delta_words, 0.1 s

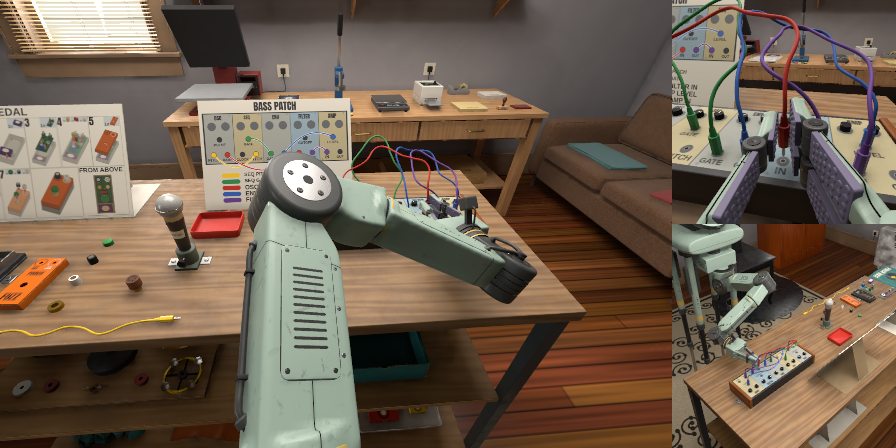R 213 380 591, -24 9 97, 97 0 24, 10. Base. Head -4 36. Camera 1336, 0 59 81, 100 0 0

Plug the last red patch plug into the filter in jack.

R right 0 tipaway 0 close 10 B500500500
